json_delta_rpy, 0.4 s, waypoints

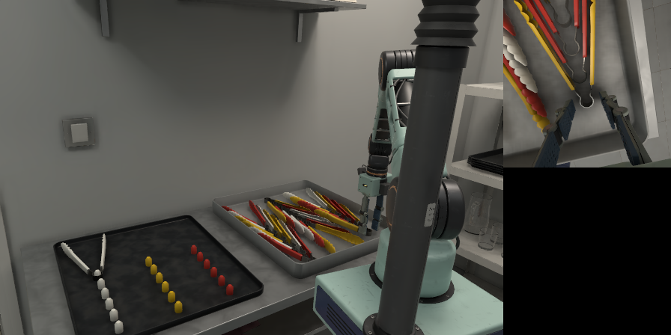R 496 -290 37, 1 0 -100, 19 -98 0, 50. Base. Camera -447 525 614, 88 -36 -31, -37 -93 3

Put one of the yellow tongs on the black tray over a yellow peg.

{"arm": {"position": {"x": 0.0, "y": 0.3, "z": -7.2}}, "base": {"forward": -0.1, "left": 0.1, "turn_left": 0.0}}
